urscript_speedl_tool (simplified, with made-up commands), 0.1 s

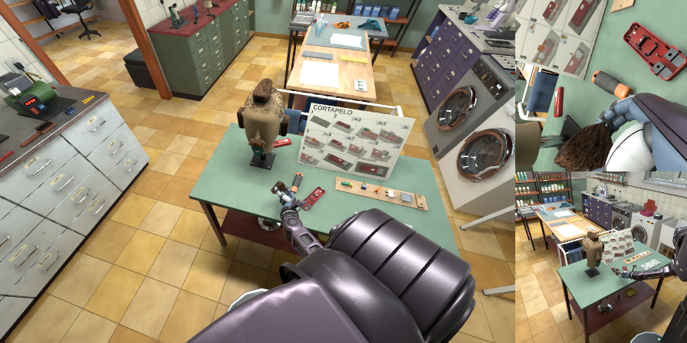R 93 685 426, -53 0 85, 64 65 40, 46, tips 13 10 104, 21 71 105, 5 67 105, -9 36 47, -18 35 43. Base. Head -35 53. Camera 1651, 0 80 60, 100 0 0

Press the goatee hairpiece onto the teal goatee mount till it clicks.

speedl(in_tool([-0.036, -0.067, 0.088, -0.08, 0.50, 0.52]), a=5)
rq_move(156)
set_thumb([0.000, 0.000, 0.000])
set_index([0.000, 0.000, 0.000])
set_middle([0.000, 0.000, 0.000])
set_ring([0.000, 0.000, 0.000])
set_little([0.000, 0.000, 0.000])
set_base([0.000, 0.000, 0.00])
set_head([0.00, 0.00])
